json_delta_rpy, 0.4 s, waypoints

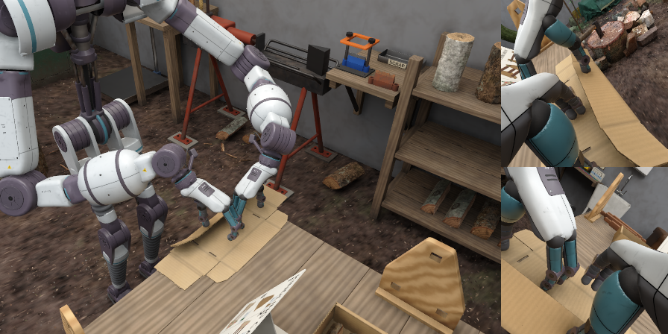R 581 -37 848, 12 3 -99, 98 18 13, 75, tips 22 7 153, 30 103 155, 6 103 155. L 588 88 822, 4 -1 -100, -1 100 -1, 90, tips 20 -3 153, 28 -113 155, 6 -113 154. Base. Camera 1210 -672 1772, -50 61 -62, 77 64 1

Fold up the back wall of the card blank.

{"right": {"position": {"x": 7.0, "y": -0.6, "z": 15.0}, "rotation": {"roll": 0.2, "pitch": -1.3, "yaw": -0.1}, "grip": 0.47, "thumb": {"thumb_x": -0.2, "thumb_y": 20.5, "thumb_z": 0.1}, "index": {"index_x": 0.0, "index_y": -0.3, "index_z": 0.0}, "middle": {"middle_x": 0.0, "middle_y": 0.7, "middle_z": 0.0}}, "left": {"position": {"x": 0.2, "y": -0.2, "z": -11.6}, "rotation": {"roll": 0.8, "pitch": 0.5, "yaw": -0.3}, "grip": 0.62, "thumb": {"thumb_x": 1.7, "thumb_y": -5.7, "thumb_z": 0.2}, "index": {"index_x": 1.3, "index_y": 4.1, "index_z": 0.3}, "middle": {"middle_x": 0.1, "middle_y": 1.7, "middle_z": 0.1}}, "base": {"forward": 0.3, "left": -0.1, "turn_left": 0.0}}
